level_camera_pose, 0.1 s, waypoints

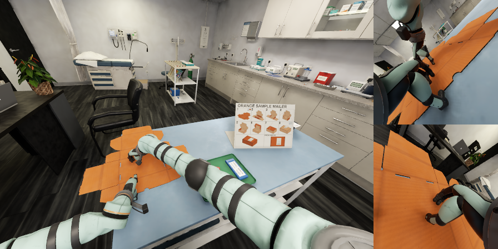R -246 572 451, -1 100 1, -91 -1 41, 34, tips 12 20 103, 17 66 105, 4 66 105. L -199 579 312, -1 94 35, 21 34 -92, 26, tips 14 -12 90, 13 -66 92, 5 -36 63. Base. Head -23 26. Camera 586, 3 56 83, 100 -6 0
R439643363499600501409499541034t500500500i500500500m500500500 L450645328499594535521534408026t500500500i500500500m500500500 B500500500 E500500

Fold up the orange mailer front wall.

R439646363500600500409500542041t501492502i500501500m500501501 L450645330498592540521539410010t498495498 E501500
